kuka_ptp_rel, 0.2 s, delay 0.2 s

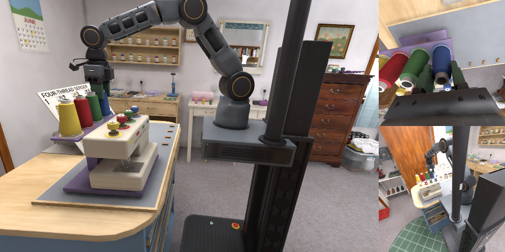R joints -15 32 82 -2 66 12, 560 107 279, 0 0 -100, 6 -100 0, 38. Torso joints 579. Base. Camera 179 744 406, 8 -94 -33, -99 -10 5

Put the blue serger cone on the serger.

GRIP(47.9)
